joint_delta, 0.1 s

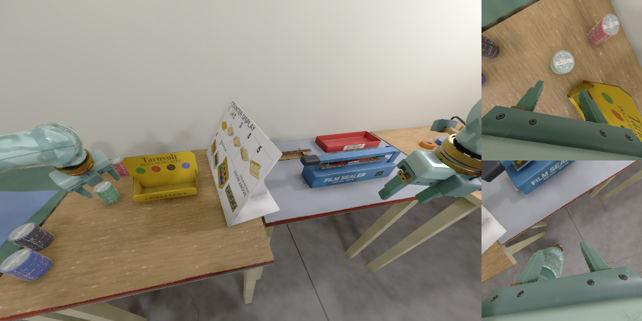R joints 122 87 -97 130 134 -118 -88, 369 -386 1072, 17 -3 -98, -17 -99 0, 70. L joints 116 66 -117 105 99 -87 -61, 521 413 982, 29 20 -94, 77 -63 10, 69. Torso joints 317. Base. Camera 159 -5 1363, 77 -4 -64, -5 -100 0

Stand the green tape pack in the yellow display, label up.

L482522501529381525422503 B500500500
